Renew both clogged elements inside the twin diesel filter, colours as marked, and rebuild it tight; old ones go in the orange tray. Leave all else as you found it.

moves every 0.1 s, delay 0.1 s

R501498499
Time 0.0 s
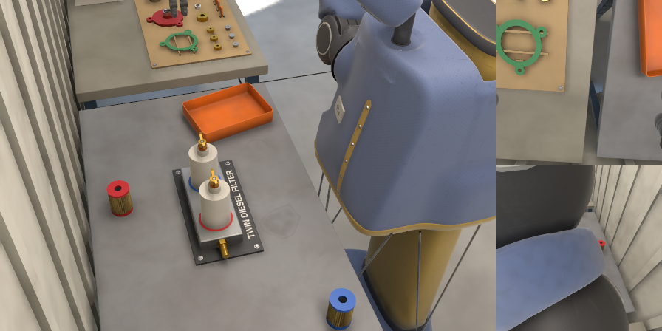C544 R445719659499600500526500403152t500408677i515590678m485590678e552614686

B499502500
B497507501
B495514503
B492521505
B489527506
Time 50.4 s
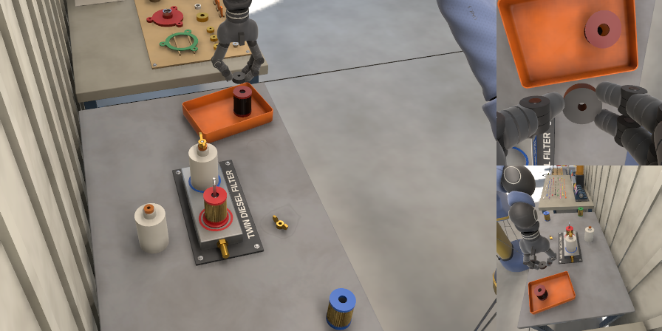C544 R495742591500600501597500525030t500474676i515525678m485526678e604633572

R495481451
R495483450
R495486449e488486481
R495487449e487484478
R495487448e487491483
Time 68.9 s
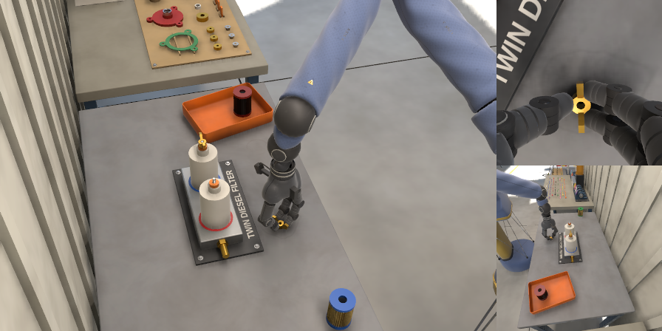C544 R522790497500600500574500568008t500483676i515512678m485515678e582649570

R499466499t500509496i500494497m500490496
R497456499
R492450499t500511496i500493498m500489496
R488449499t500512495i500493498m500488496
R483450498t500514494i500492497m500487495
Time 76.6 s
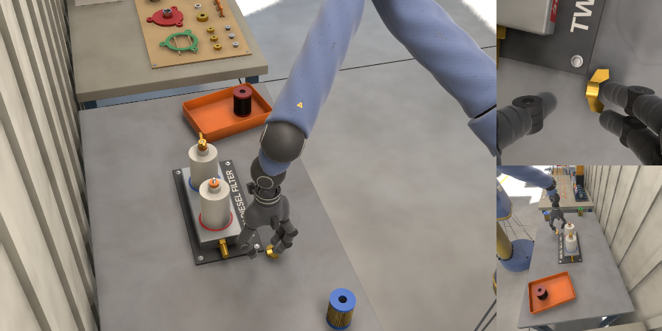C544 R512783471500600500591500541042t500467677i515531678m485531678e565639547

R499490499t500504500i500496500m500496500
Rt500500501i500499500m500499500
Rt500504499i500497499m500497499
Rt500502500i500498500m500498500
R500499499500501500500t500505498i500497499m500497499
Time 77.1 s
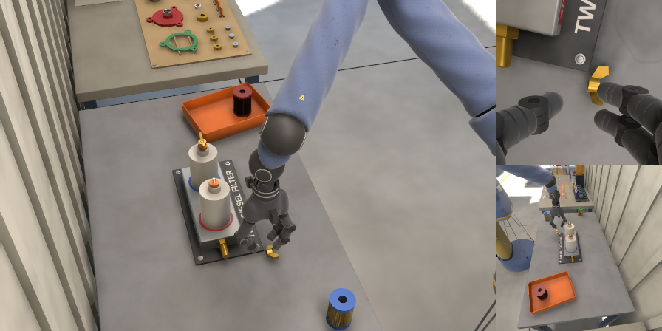C544 R511779470500600500591500541031t500473677i515526678m485526678e567637547

R496506500500504500500t500509497i500493498m500493498
R492513501500507500500t500501500i500500501m500500501
R493516501500506500500t500503500i500498500m500498500
R497515500500504500500t500494502i500503501m500503501
R500508499i500501501m500501501
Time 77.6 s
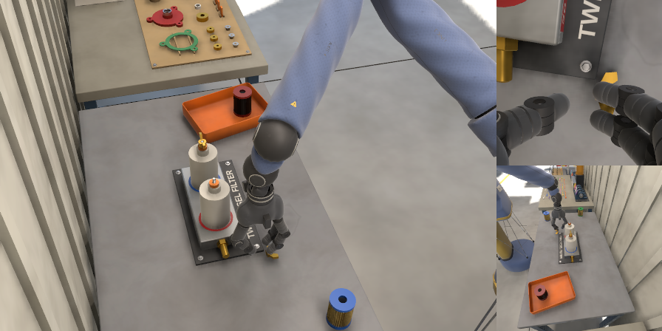C544 R508784471500600500594500534022t500479675i515523677m485523677e563640545

hold
hold
hold
R501499500
hold
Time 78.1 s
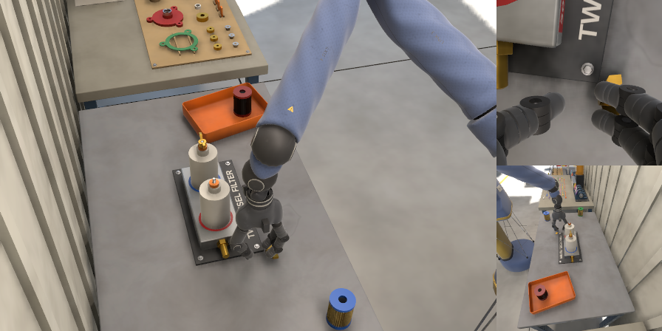C544 R508786471500600500595500532027t500474676i515524678m485524678e562641545

R501500500
R501500500
R502501500
R502501499i500501500
R501498500
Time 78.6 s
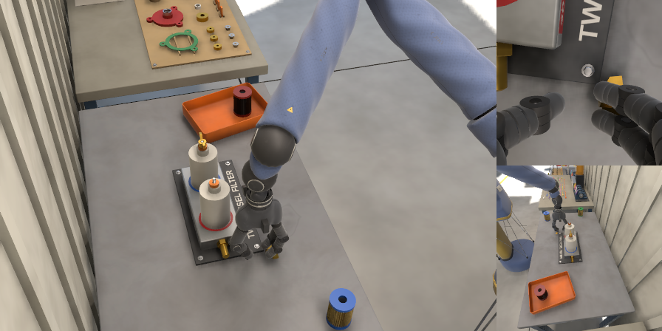C544 R508787471500600500595500532026t500474676i515523678m485524678e562642545

R501498500
hold
hold
R501498499
hold
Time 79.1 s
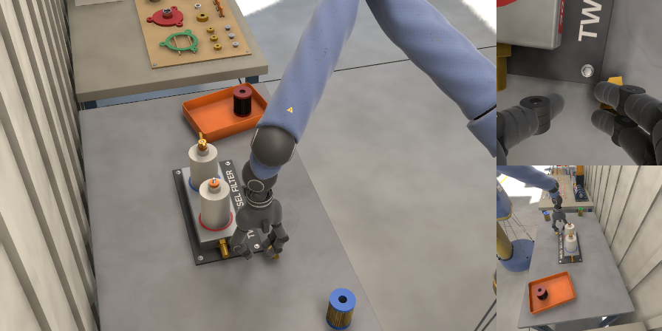C544 R508787471500600500595500532027t500474676i515524678m485524678e562642545

hold
R502499498
R502500497
R502500497
R502500497
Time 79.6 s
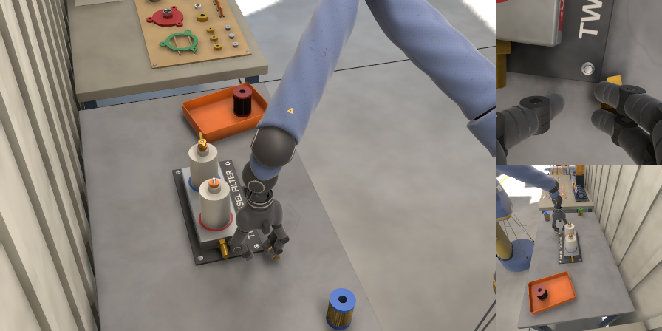C544 R508787470500600500595500532027t500474676i515524678m485524678e562642544

R503500497
R503501497
hold
hold
hold
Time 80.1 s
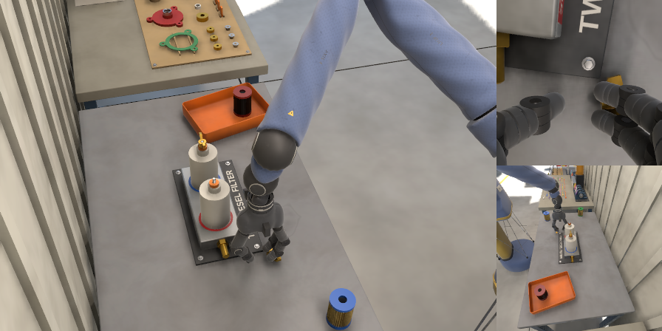C544 R509788469500600500595500532027t500474676i515523678m485524678e561642543

R499500498500500499500m500501500
R497501497501500497500
R496502497502500496500
R496502497502500496500m500500499
R497503497501500496500i500501501
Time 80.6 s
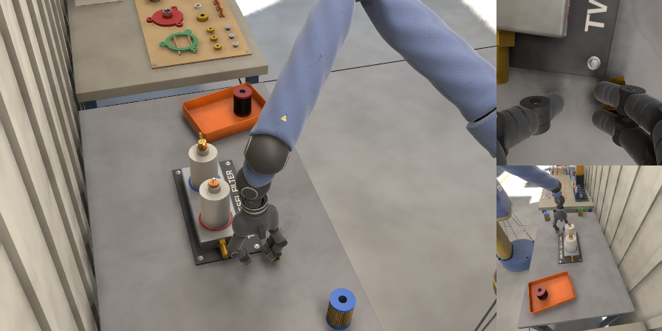C544 R507788468505600503594494532027t500474676i515524678m485524678e558641539

R498503498501500496500
R498502498501500496500
R497502498502500496500m500501501
R497501498
R498499498
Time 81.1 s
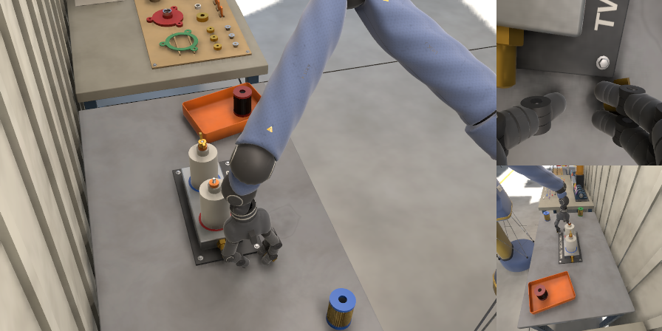C544 R505790467513599505594486532025t500476675i515524679m485524678e553640531

R497498499499500502500
R496496498498500504500t500497502
R497493498498500505500i500500499
R498490498498500506500
R500485499497500507500t500501500
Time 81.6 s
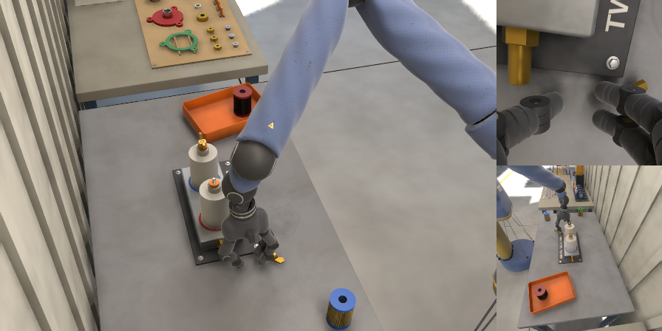C544 R502788466506600503594493532028t500474677i515524678m485525678e556640534

R503480501497500507500t500501499
R512480504
R520484507
R522489507
R519493506
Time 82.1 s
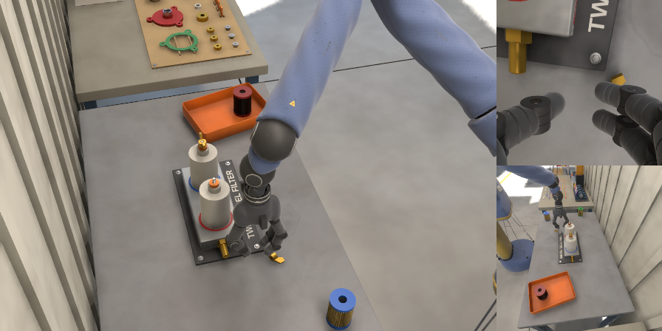C544 R508780468500600500595500533027t500475676i515524678m485525678e563638543

R512496504
R504498501
hold
hold
R503500498500494500500t500504500i500497500m500496500
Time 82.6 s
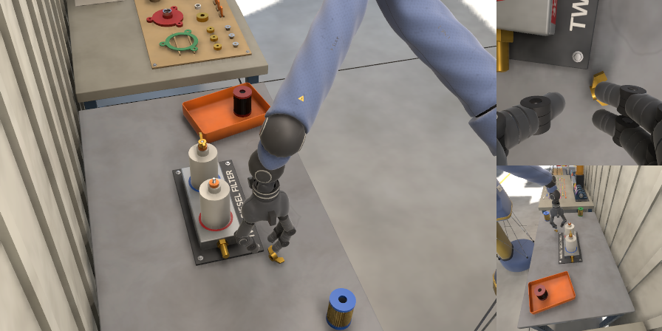C544 R511779470500600500595500533027t500475676i515524678m485525678e566638546

R504502498500488500500i500496500m500495500
R505504497500485500500t500505500m500495500
R505504496500485500500t500504500i500496500m500495500
R504505497500485501500i500496500
R504506498500486501500t500503499i500498500m500497499
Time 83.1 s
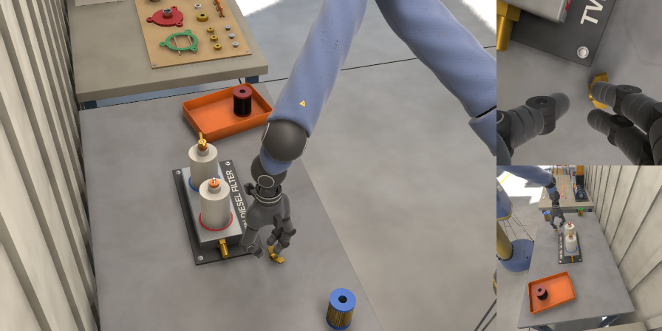C544 R513782468500600500583500556016t500481676i515519678m485518678e565637544

R504509498500490500500t500501500i500498500m500499500
R503510498500494500500t500504499i500498499m500497499
R501507499t500500501i500499500m500500501
R501503500t500503499i500498499m500498499
R501502501t500498501i500500501m500501501
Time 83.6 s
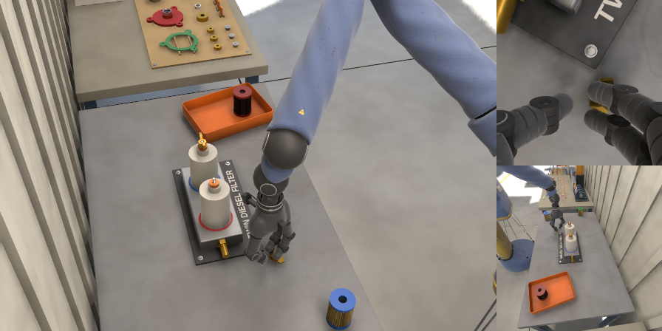C544 R514786468500600500576500565011t500483676i515517677m485516678e563638543

R500502501m500501500
R500502501
R500503501
hold
R501504500
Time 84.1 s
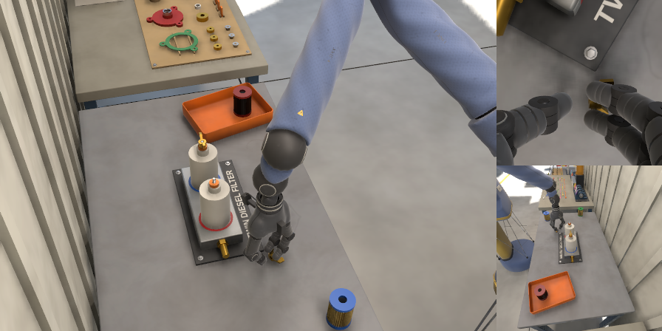C544 R514787468500600500576500564012t500482677i515516678m485516677e563638543

Rm500502502
Ri500502501
hold
hold
R499504499501500498500i500503502
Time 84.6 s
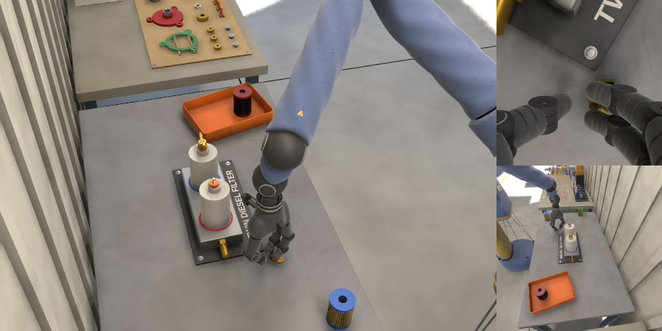C544 R514787468500600501577499564012t500482677i515516677m485516677e562638542

R497504498503500496500m500503503
R496505496504500496500
R497504495504500496500
R498505496504500496500i500502501
R498506496504500496500
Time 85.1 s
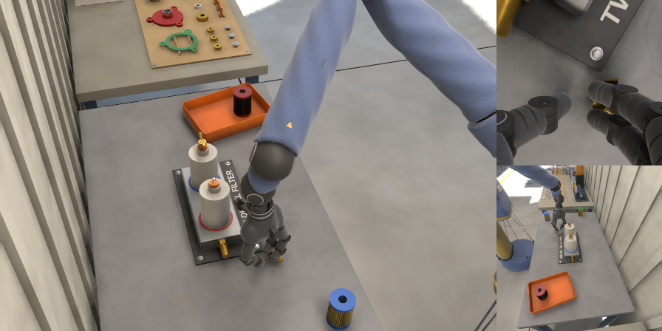C544 R512788467508599507576489564014t500482677i515517678m485519679e557636533

R498506496503500496500i500502501m500499500e485509484
R498507496503500496500e484514489
R499506497504500496500e484514488
R500505497504500496500m500501500e485513488
R500501497502500497500
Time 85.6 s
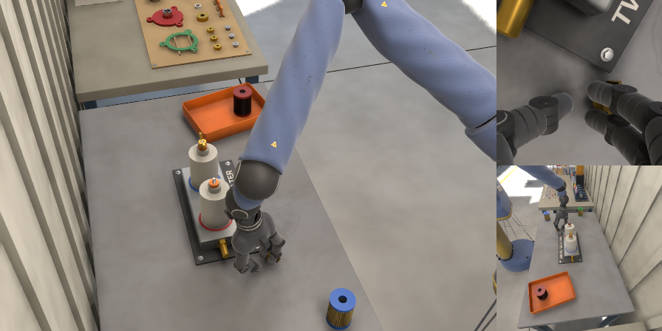C544 R509790465517597515575477563012t500484676i515518679m485517679e549639521

R500499497500500499500i500501500m500500499
R499496497498500502500t500496501i500500499
R497494496496500504500i500499499
R497494495494500507500t500498501
R498493496493500509500i500499500
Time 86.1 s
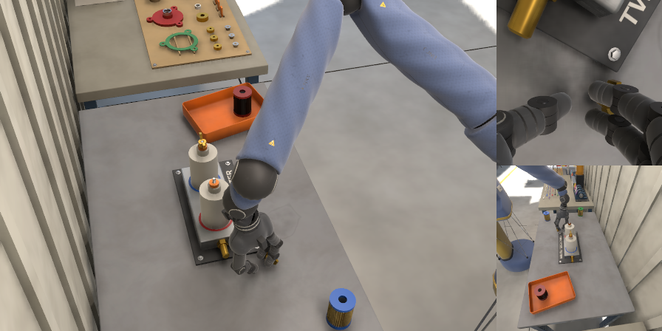C544 R508788463512599510575484564014t500481677i515518678m485517678e551640526

R499486499492500510500t500501500
R503481502492500509500t500496500i500504500m500504500
R510481507495500506500t500494500i500507500m500507500
R516484512t500494500i500506500
R516488512
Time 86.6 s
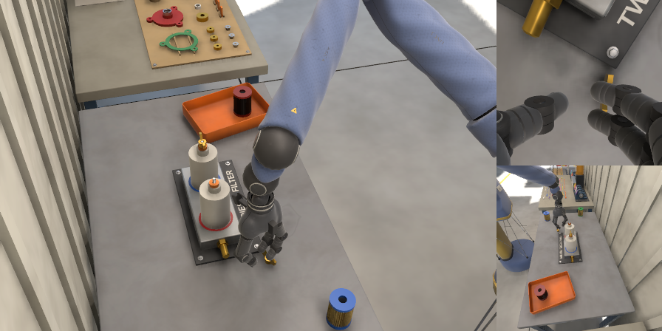C544 R510781465500600500576500565024t500476677i515523678m485522678e563641545

R514492510
R509496506
hold
hold
hold
